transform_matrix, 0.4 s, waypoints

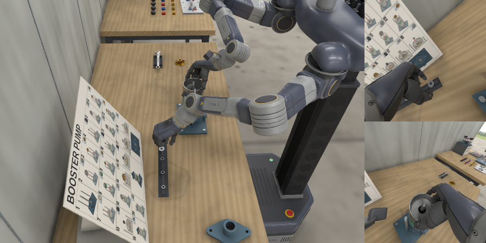R 458 -1 190, 34 19 -92, 50 -87 0, 54, tips 15 0 125, 15 94 126, 6 45 63, -10 43 56, -22 42 51. L 583 180 52, 0 -1 -100, -100 -2 0, 21, tips 15 -22 125, 15 -72 126, 6 -43 74, -10 -40 66, -22 -39 60. Base. Camera 588 984 959, -6 -71 -70, -100 7 2
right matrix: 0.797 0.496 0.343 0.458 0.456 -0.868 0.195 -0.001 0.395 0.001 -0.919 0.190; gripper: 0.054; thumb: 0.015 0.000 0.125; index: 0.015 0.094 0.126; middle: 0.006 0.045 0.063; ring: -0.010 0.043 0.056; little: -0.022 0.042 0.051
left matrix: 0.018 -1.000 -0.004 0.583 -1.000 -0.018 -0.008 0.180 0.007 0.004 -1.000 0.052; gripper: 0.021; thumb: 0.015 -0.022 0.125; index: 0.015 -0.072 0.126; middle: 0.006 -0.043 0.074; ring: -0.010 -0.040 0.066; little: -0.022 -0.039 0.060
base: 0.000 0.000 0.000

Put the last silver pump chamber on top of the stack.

right matrix: 0.805 0.484 0.343 0.459 0.444 -0.875 0.193 -0.003 0.394 -0.003 -0.919 0.213; gripper: 0.058; thumb: 0.015 -0.002 0.125; index: 0.015 0.097 0.126; ring: -0.010 0.042 0.056; little: -0.021 0.041 0.051
left matrix: 0.018 -1.000 -0.004 0.583 -1.000 -0.018 -0.007 0.180 0.007 0.004 -1.000 0.052; index: 0.015 -0.072 0.125
base: 0.001 0.000 0.000
